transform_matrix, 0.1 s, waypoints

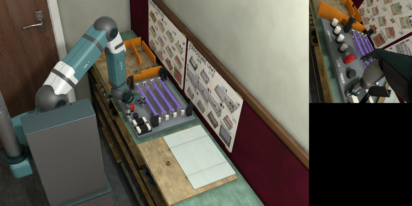R 268 -405 895, -7 -5 -100, 54 -84 0, 96, tips 15 -11 123, 22 106 124, 6 104 125. Base. Camera -1027 53 2225, 67 -29 -68, -40 -92 0
matrix: 0.840 0.538 -0.074 0.268 0.536 -0.843 -0.046 -0.405 -0.087 -0.001 -0.996 0.895; gripper: 0.096; thumb: 0.015 -0.011 0.123; index: 0.022 0.106 0.124; middle: 0.006 0.104 0.125
base: 0.000 0.000 0.000

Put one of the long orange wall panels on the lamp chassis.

matrix: 0.835 0.544 -0.077 0.268 0.542 -0.839 -0.044 -0.405 -0.089 -0.005 -0.996 0.895; thumb: 0.015 -0.012 0.123; index: 0.024 0.106 0.125; middle: 0.007 0.106 0.125
